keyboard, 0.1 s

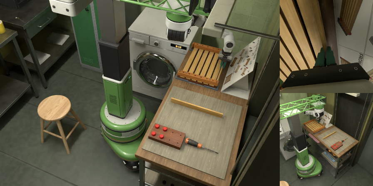R 617 1391 1561, 0 100 0, 91 0 -41, 9. Base. Camera 2311, -1 73 68, 100 1 0

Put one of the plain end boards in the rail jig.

> f2 x9
